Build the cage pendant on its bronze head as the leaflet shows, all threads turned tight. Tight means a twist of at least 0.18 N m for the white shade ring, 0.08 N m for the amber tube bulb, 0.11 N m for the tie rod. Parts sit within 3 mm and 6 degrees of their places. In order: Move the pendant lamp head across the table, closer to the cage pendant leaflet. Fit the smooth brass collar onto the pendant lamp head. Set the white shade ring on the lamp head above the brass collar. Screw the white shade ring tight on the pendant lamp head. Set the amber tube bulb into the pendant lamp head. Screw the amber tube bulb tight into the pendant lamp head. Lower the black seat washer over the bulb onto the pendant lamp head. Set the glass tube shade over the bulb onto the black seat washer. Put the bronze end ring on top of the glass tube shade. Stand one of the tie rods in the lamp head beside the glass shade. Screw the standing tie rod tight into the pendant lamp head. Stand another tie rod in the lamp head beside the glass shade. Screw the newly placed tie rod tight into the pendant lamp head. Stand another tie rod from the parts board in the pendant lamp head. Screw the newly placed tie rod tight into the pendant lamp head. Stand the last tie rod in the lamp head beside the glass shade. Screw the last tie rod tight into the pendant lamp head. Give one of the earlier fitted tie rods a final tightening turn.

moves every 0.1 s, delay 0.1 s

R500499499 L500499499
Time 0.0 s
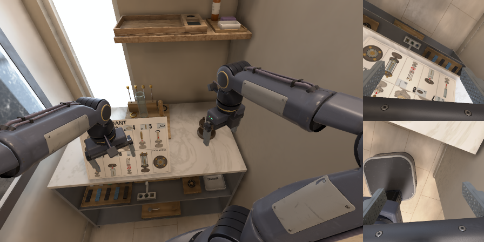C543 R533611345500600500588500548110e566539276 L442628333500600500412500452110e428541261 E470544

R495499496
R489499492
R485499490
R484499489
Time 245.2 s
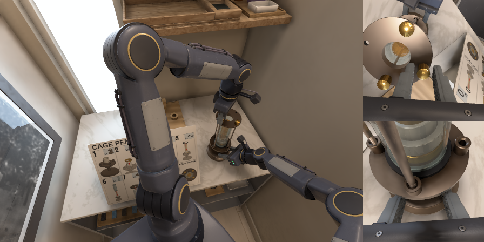C550 R553694359453570554575500566050e595605267 L539629358500600499443499418026e477539323 E554550

L500499498500500500497
hold
L499500499501500500497
hold
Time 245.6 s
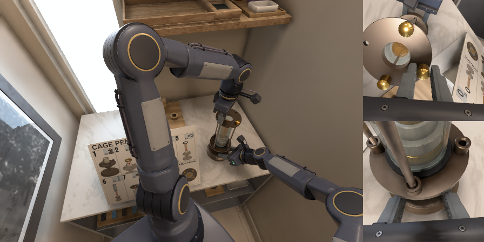C550 R553694359453570554575500566050e595605267 L539629358500600499443499418020e476539323 E554550

L499500499500500500497
hold
L499500499500504500497
L499500499500524500497
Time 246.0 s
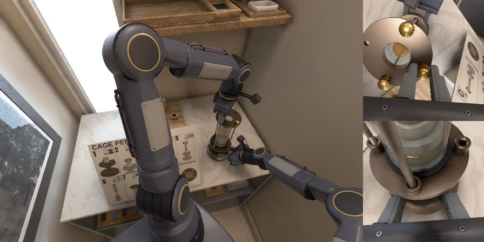C550 R553694359453570554575500566050e595605267 L539629358500600500442500418017e476539323 E554550

L499500499500546500497
L499500499500557500497e496503506
L499500499500559500497
L499500499500558500497
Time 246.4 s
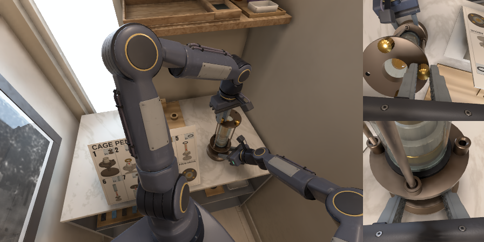C550 R553694359453570554575500566050e595605267 L539629358500600500401500484017e475540324 E554550

L500500499500557500497
L500500499500558500497
L500500499500558500497e496505507
L500500499500559500497
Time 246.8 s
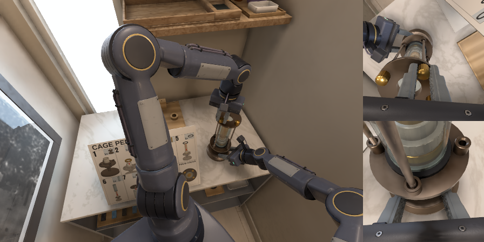C550 R553694359453570554575500566050e595605267 L539629358500600500417500556017e474541325 E554550

L500500499500558500497
L500500499500558500500
L500500499500559500500e495507508
L500500499500559500497
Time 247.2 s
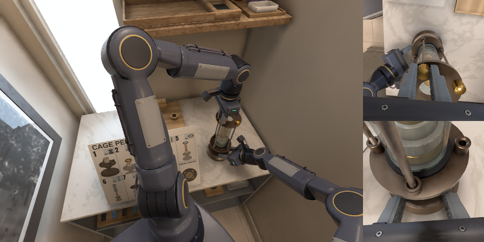C550 R553694359453570554575500566050e595605267 L539629358500600500491500600017e473542328 E554550

L500500499500557500500
L500500498500559500500e494508509
L500500498500558500500
L500500498500558500500
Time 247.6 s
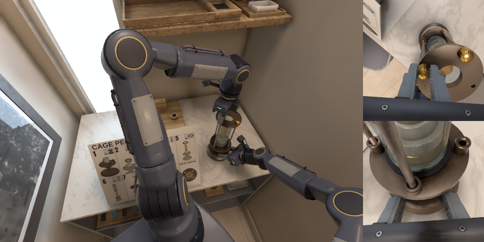C550 R553694359453570554575500566050e595605267 L539629358500600500571500571017e470545331 E554550

L500500498500558500500e492511513
L500500498500557500500
L500500498499558500500
L500500498499558500500
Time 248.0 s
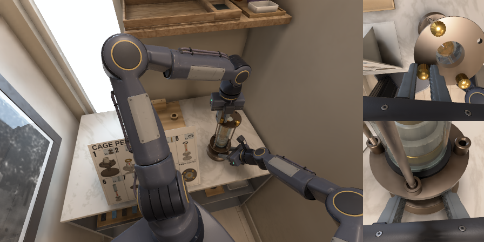C550 R553694359453570554575500566050e595605267 L539629358500600500600500491017e467550336 E554550

L499500498500558500500e491519516
L499500498500558500500
L499500498500554500500
L499500498499534500500
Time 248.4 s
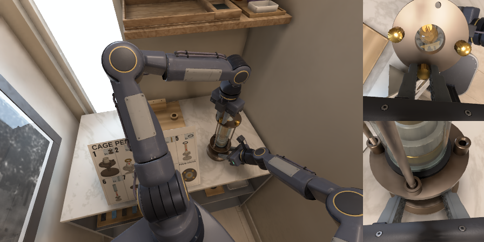C550 R553694359453570554575500566050e595605267 L539629358500600500558500418017e464557342 E554550

L499500498499512500500
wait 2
L499500498500500500510
L499500498500500500509
hold
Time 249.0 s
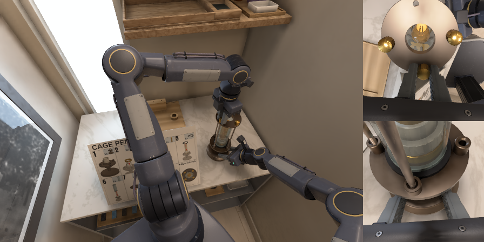C550 R553694359453570554575500566050e595605267 L539629358500600500539500408017e462560345 E554550

hold
L500499499
hold
L500499499500486500500
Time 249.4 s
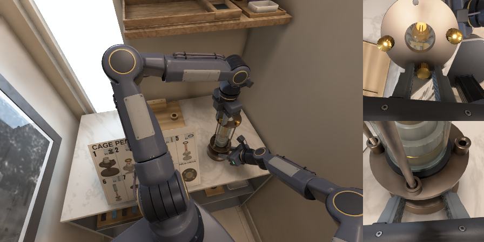C550 R553694359453570554575500566050e595605267 L539629358500600500540500408026e463560345 E554550

L500499499500463500500
L501499499500449500500e507484488
L500499499500444500500
L499499499500442500500
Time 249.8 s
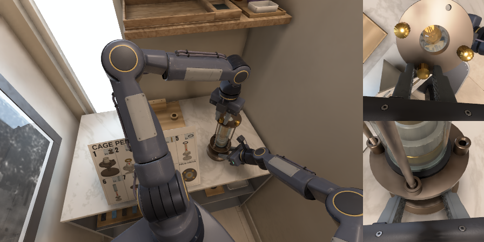C550 R553694359453570554575500566050e595605267 L539630358500600499583500444026e464556341 E554550

L500499499500442501500e508486487
L500499499500443500500
L500499499500443500500
L500499499500443500500
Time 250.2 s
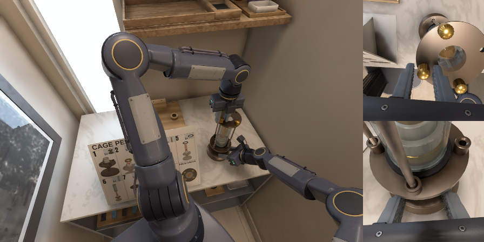C550 R553694359453570554575500566050e595605267 L539629358500600499593500538026e469547333 E554550

L500499499500442500500e506493493
L499499499500443501500
L500500499500442501500
L500500499501443500500
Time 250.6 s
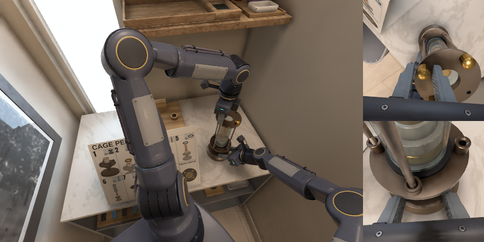C550 R553694359453570554575500566050e595605267 L539629358500600499541501591026e471545331 E554550

L500499499500441500500
L500499499500442500500e504497496
L500499499500443500500
L499500498500443500500
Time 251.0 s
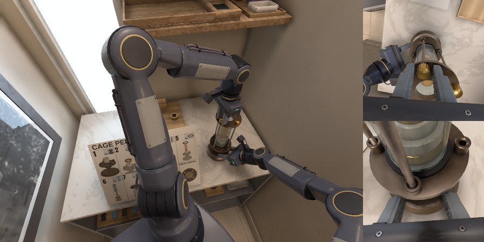C550 R553694359453570554575500566050e595605267 L539629358500600500456500590026e473542328 E554550

L500499499500443500500
L500499499500442500500
L500499499500443500500
L499500499500442500500e502499499
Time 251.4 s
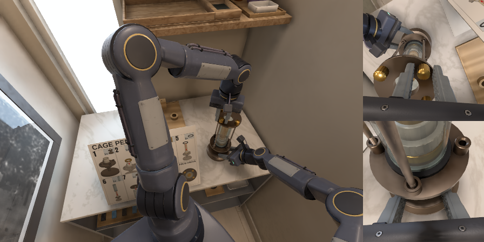C550 R553694359453570554575500566050e595605267 L539629358500600500403500524026e475540325 E554550

L500499499500442500500
L500499499500443500500
L500499499500443500500
L499500499500455500497
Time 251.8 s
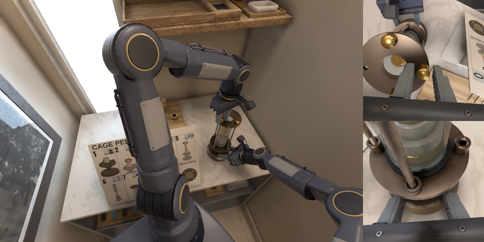C550 R553694359453570554575500566050e595605267 L539629358500600499418500442026e476540324 E554550

L499500499500477500497
L500499499500494500497
L500499499500500500497
L500499499501501500497
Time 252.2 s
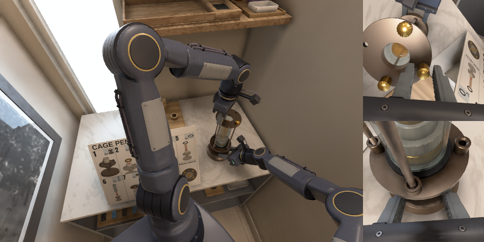C550 R553694359453570554575500566050e595605267 L539629358500600499440500420023e477539323 E554550

L500500499501501500497
L500499499500500500500
L500499499500500500497
hold
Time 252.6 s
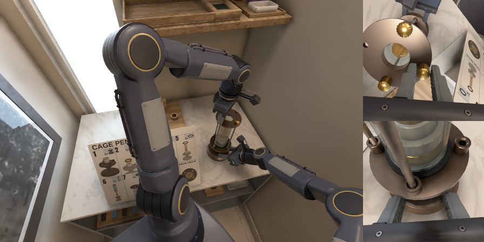C550 R553694359453570554575500566050e595605267 L539629358500600500440500420018e476539323 E554550

L500500499500500500497
hold
L500500499500500500497
L500500498500513500497
L500500498500536500497
L500500499500553500497e496504505
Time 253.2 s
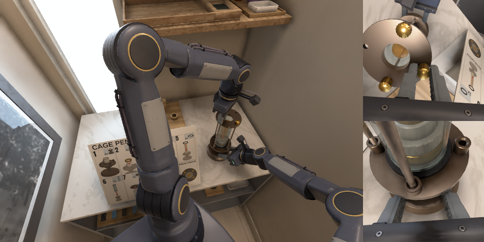C550 R553694359453570554575500566050e595605267 L539629358500600500434500425017e477539323 E554550

L500500499500558500497
L499500499500559500497
L500500498500559500497
L500500498500559500497
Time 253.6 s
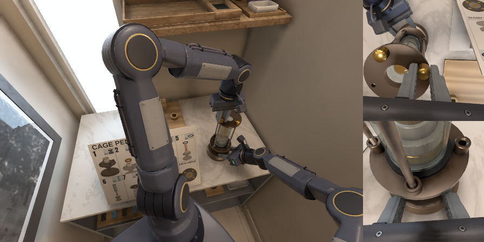C550 R553694359453570554575500566050e595605267 L539629358500600500400500497017e475540325 E554550

L500500499500558500497e495504507
L499500499500559500497
L499500499500558500497
L499500498500559500500
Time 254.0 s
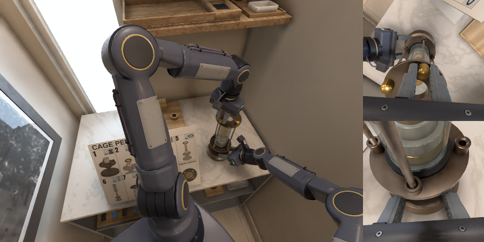C550 R553694359453570554575500566050e595605267 L539630358500600500444500583017e473542327 E554550

L499500499500557500500e495506507
L499500499500557500500
L499500499500558500500
L500500499500558500500e494508510
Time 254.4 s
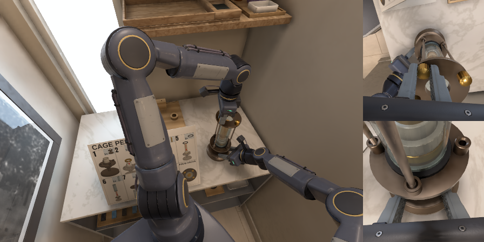C550 R553694359453570554575500566050e595605267 L539629358500600500526500596017e471544330 E554550

L500500499500559500500
L499500499500559500500
L499500499500557500500e493511511
L499500499500558500500
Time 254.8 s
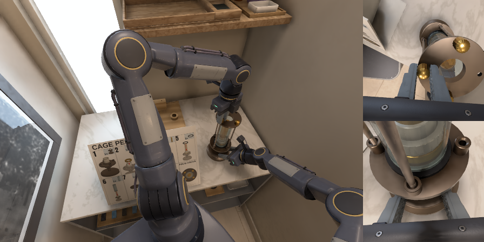C550 R553694359453570554575500566050e595605267 L539630358500600500586500550017e469547333 E554550

L500500499500557500500
L500500499500557500500e492515515
L500500499500557500500
L500500499500559500500
